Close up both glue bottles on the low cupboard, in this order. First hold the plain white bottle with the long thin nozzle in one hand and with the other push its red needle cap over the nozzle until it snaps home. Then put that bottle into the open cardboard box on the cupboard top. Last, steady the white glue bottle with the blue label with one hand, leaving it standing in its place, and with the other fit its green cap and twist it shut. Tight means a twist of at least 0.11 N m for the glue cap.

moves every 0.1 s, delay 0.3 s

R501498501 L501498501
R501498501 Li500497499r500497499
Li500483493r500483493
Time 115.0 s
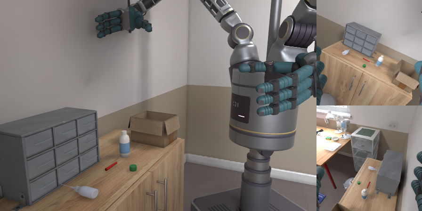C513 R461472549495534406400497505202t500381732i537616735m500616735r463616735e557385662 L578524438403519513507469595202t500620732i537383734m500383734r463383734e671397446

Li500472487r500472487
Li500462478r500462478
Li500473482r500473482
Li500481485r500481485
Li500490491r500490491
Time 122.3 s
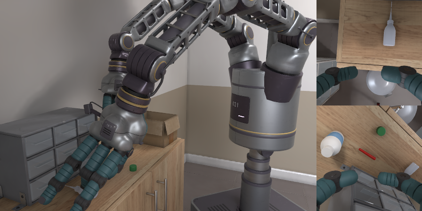C513 R457578473489598484525487404041t500462711i537662708m500531710r463664707e534436560 L462588399462592506535508593046t500539708i537336706m500464711r463336706e566454463

R499534500r500500499
R501526501i500504496m500503501r500502498
R501517502498500501500
R501506502r500501500 L502498501
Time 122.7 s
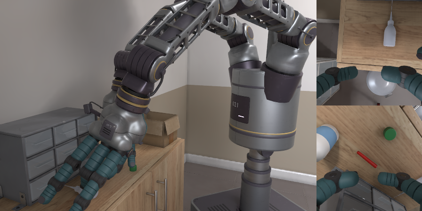C513 R456595469481598489535496406038t500464708i537662709m500530710r463662708e537449550 L462588399462592505535509593046t500539708i537336706m500464711r463336706e566453463

hold
hold
R501498502500500500500
hold
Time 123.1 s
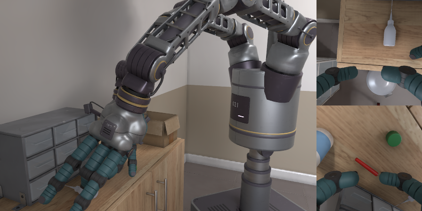C513 R456602469480597488535495406040t500464708i537664707m500533710r463665706e537455548 L462588399462592506535509593046t500539708i537336706m500464711r463336706e566453463

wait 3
L501497502
hold
hold
L501497501
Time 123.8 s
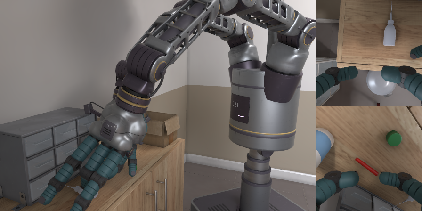C513 R456602469480597488535495406040t500464708i537664707m500533710r463664706e537454548 L462588399462592506535509593046t500539708i537336706m500464711r463336706e566454463

hold
R501499502
R501500503
R500502504
R500503504
R500503504
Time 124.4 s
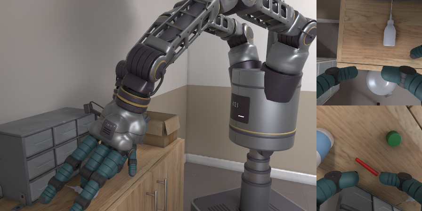C513 R456602469480597488535496406040t500464708i537664707m500533710r463664706e537454548 L462588399462592506535509593046t500539708i537336706m500464711r463336706e566453463

R501503504
R501503504
R501504503
R500504502
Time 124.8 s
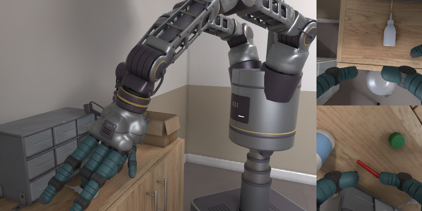C513 R456604470480597488535496406040t500464708i537664707m500533710r463664707e536455549 L462588399462592506535509593046t500539708i537336706m500464711r463336706e566453463

R500504501
R501503501
R501503501
R501503501
